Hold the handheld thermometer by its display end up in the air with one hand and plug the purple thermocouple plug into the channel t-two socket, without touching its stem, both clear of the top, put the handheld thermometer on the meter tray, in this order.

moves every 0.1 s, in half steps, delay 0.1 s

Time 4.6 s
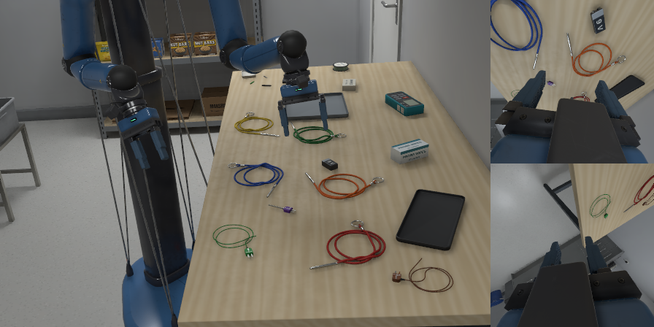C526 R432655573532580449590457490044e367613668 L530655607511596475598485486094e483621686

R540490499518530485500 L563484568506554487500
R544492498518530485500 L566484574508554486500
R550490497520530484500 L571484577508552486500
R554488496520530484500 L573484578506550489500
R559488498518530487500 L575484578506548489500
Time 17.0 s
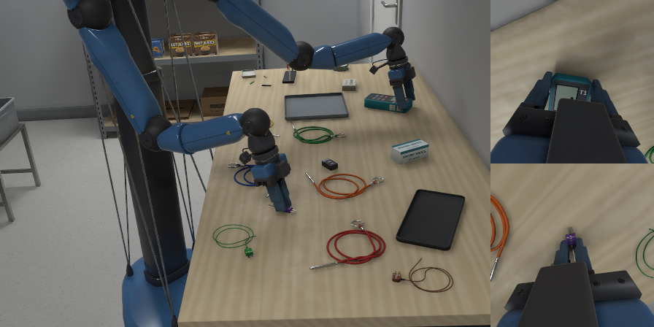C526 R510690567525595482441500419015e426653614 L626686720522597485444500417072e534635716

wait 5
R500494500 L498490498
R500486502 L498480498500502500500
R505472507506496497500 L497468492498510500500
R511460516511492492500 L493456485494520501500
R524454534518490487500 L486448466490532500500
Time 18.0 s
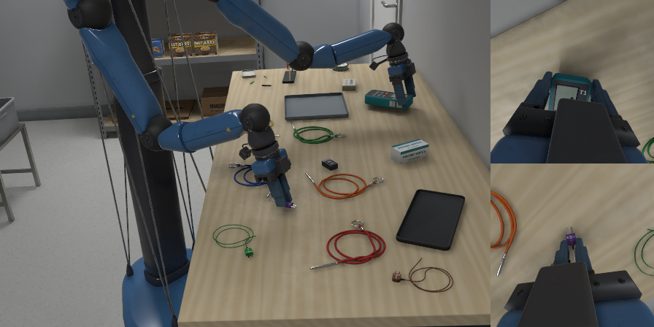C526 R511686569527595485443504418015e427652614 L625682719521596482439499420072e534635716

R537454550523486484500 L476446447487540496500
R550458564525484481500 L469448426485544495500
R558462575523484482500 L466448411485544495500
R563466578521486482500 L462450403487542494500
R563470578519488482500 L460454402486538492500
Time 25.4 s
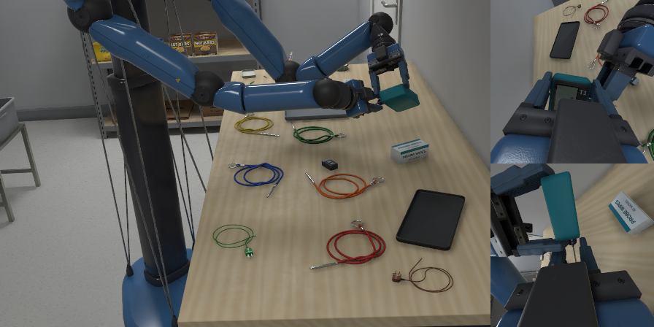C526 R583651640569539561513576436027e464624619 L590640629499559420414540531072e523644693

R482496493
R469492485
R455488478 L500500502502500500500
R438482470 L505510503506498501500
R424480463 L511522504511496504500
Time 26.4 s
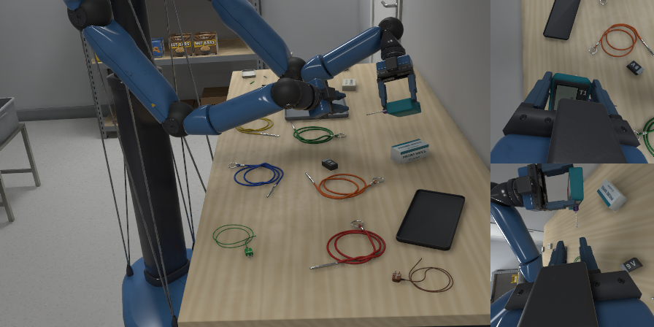C526 R555644626569539561513576436027e442644615 L597652631498574433409526531072e528640690

R494496499500500500540 L503504504
R500498500500500500540 L500498502502500500500
R500500500500500500540
R498498500500500500540
R498498500500500500540
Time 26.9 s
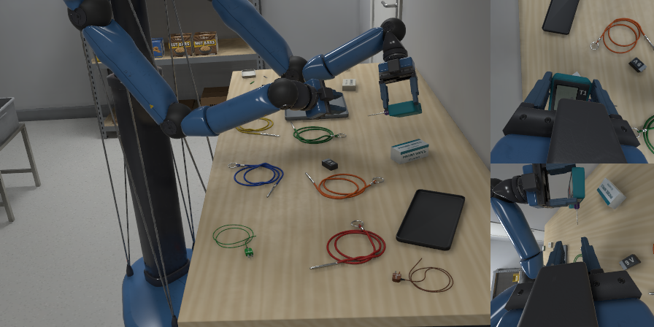C526 R554644625569539561513576436047e442645615 L598652631498575434409525532072e528640690

R500500500500500500540
R500500500500500500532
hold
L498498502500500500500
R498498500
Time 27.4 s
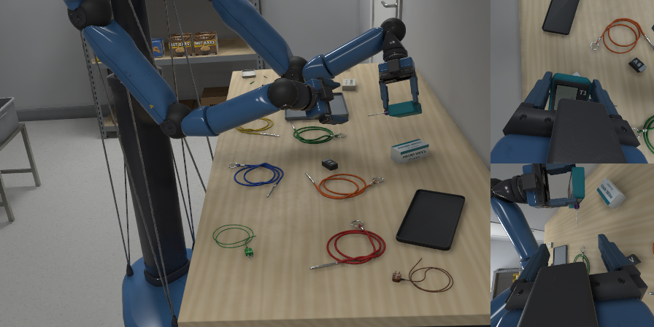C526 R554644625569539561513576436094e442645615 L598652631498575434409525532072e528640690

hold
hold
hold
B503498497
B508494492
B513490486
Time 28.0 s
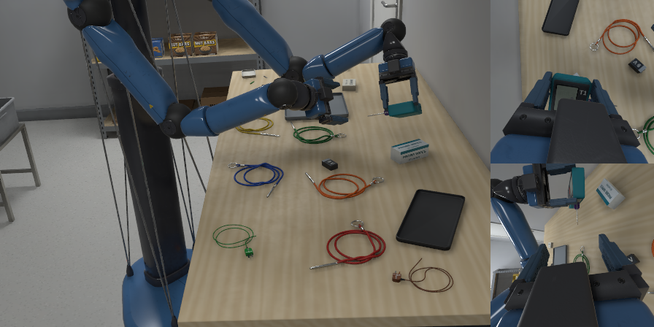C526 R554644624570539560512576436094e441645615 L597652630497575433409525532072e528640689

B518487481
B522484476
B526481473
B529478470
B530477468
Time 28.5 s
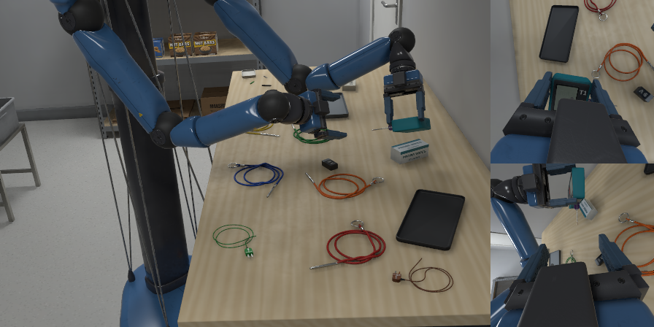C526 R549644594575539553506576435094e436645595 L593652595491575434412525541072e529640661

B531476467
B531476466
B530477467
B528479470
B526481473
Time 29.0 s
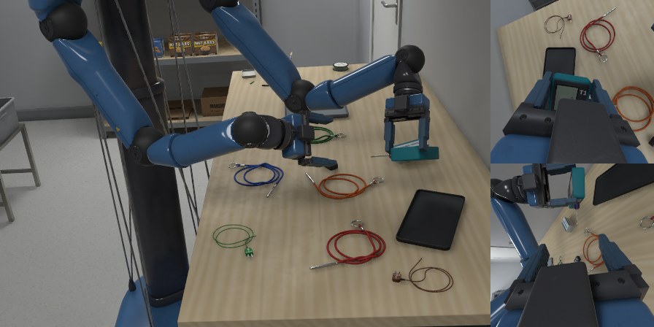C526 R538644557581539543498576435094e426645573 L581652553483575436418525552072e527640626

B523483476
B518486480
B513490485
B508494491
hold
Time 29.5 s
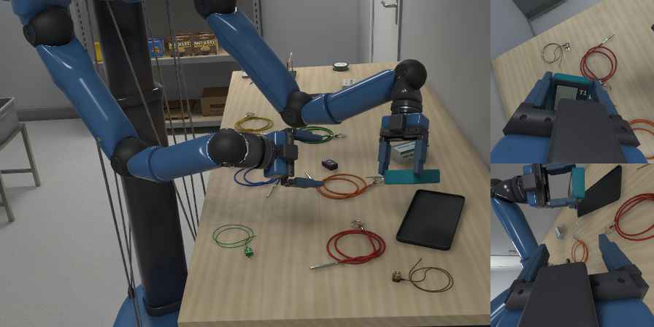C526 R529644538584539538494576436094e419645561 L573652531479575437422525557072e524640608

hold
hold
hold
hold
hold
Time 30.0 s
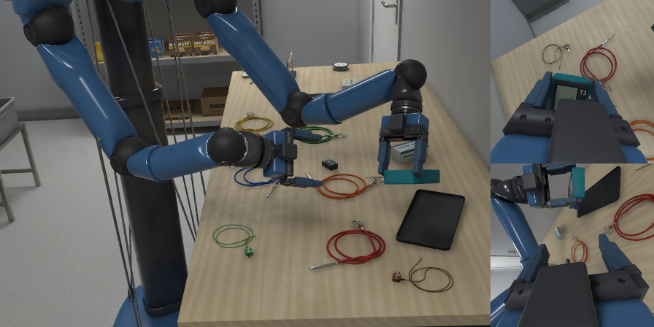C526 R530644539584539538493576435094e419645562 L573652532479575437422525557072e524640608

hold
hold
hold
L507504503508498501500
L514512501516494501500
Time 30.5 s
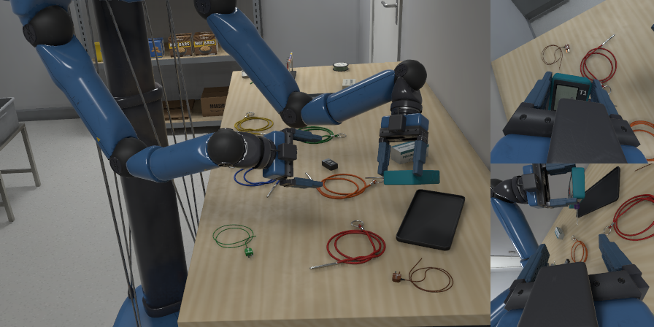C526 R530644538584539538493576435094e419645561 L574653532478576439421524557072e524639607

L529530501526490499500
L545548500535486500500
L557566500538482499500
L561580501540482497500
L549578503536484496500
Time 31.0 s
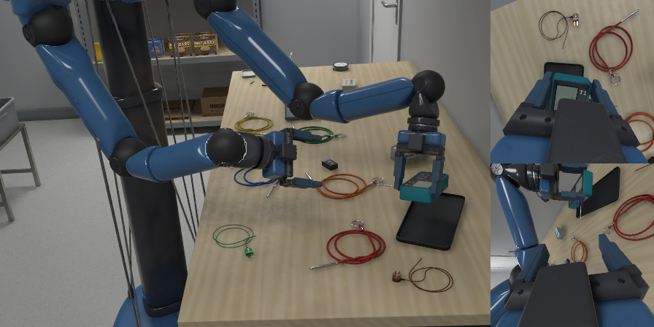C526 R530644538584539538493576436094e419645562 L584666532483590459415508552072e529632601

L533566504530486495500
L519544505520490496500
L509522503510494498500
L500506502506498497500
L498500502
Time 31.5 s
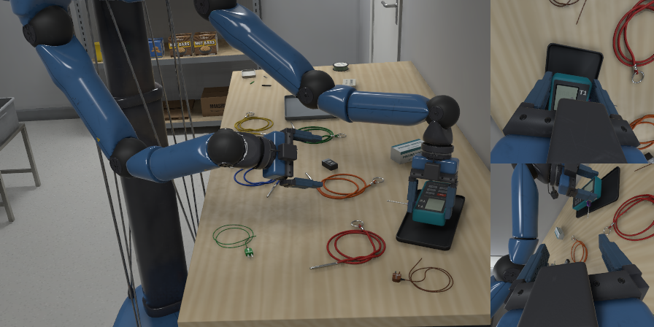C526 R530644538584539538493576436094e419645562 L591680532488596476410500545072e534622594

hold
hold
L499502496
L497506492
L496512491
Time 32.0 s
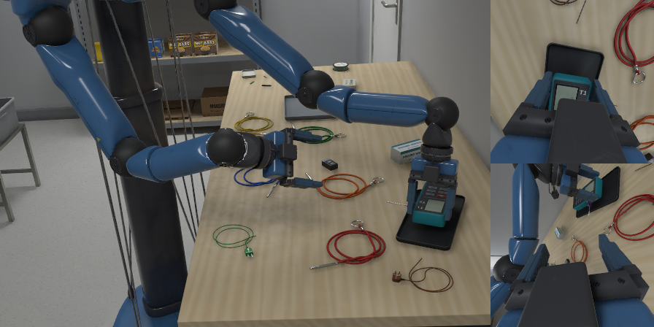C526 R530644538584539538493576436094e419645561 L591681531488597477411500545072e534621594

L496516491
L497516494
L500512498
L500508500
L500502500
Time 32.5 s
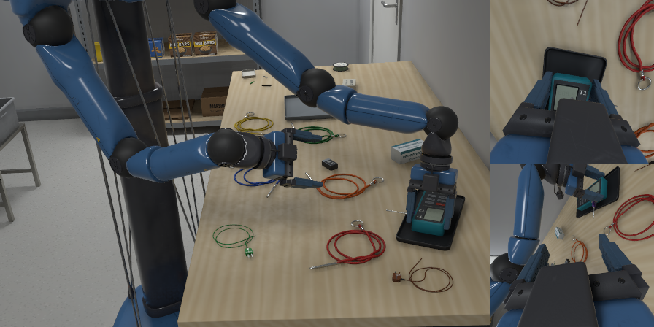C526 R530644538584539538493576436094e419645561 L590685530488597477411500545072e534620592

hold
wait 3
L500500502
hold
hold
L500502502500500500510
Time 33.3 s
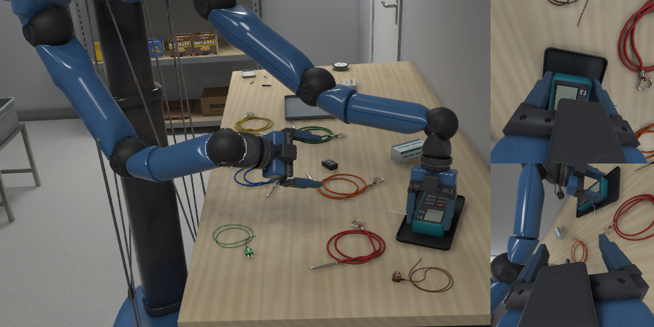C526 R530644538584539538493576436094e419645561 L590685530488597477411500545072e534619592

L500502502500500500508
hold
hold
hold
hold
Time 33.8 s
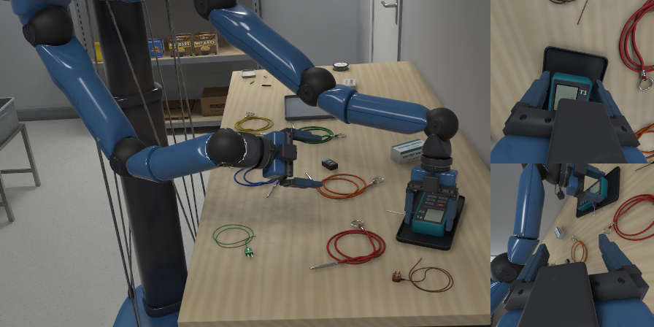C526 R530644538584539538493576436094e419645561 L591686530488597477410500545080e535619592

L498494500
L498488500
L500474502
L503456506
L504436509500500500514
L504418511
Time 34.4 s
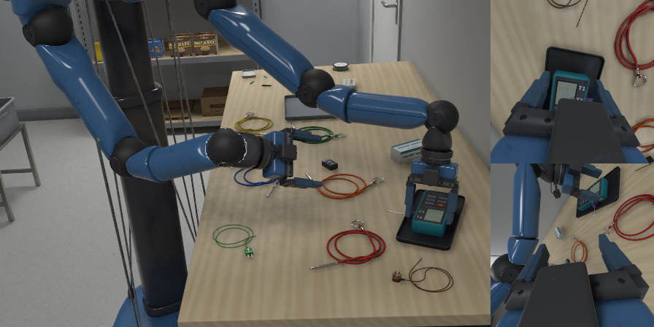C526 R530644538584539538493576436094e419645561 L591680531489597477411500545080e534621593

L504414509
L503424508
L503444506
L503468504
L500488502
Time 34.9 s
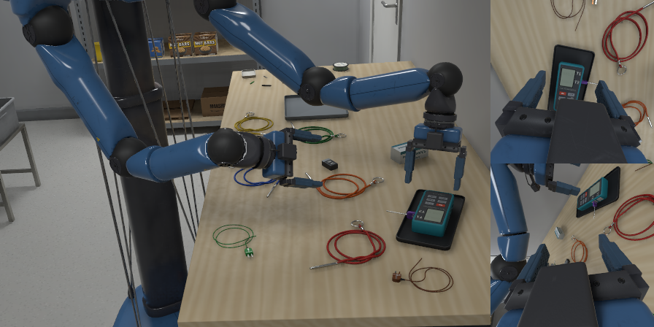C526 R530644538584539538493576436094e419645561 L592659533489597477410500545094e536619593

hold
hold
hold
hold
hold
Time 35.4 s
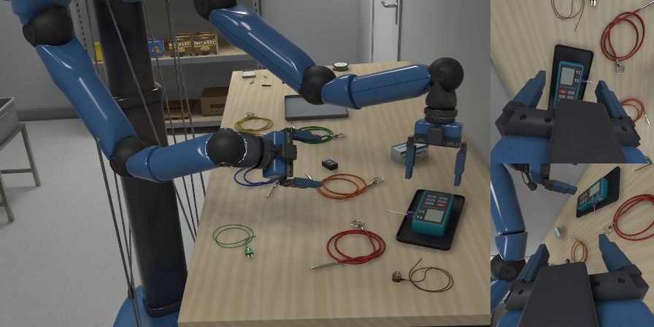C526 R530644538584539538493576436094e419645561 L592659533488597477410500545094e536619593

hold
hold
hold
hold
hold
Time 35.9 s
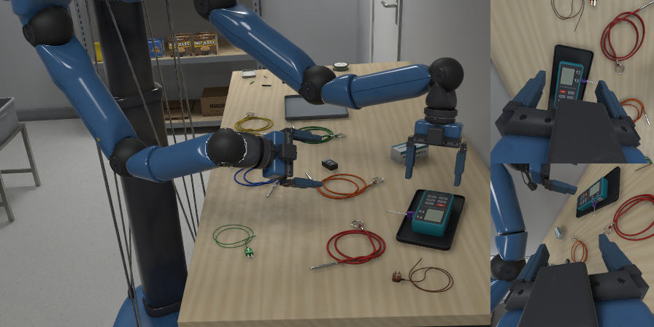C526 R530644538584539538493576436094e419645561 L592659533488597477410500545094e536619593

done
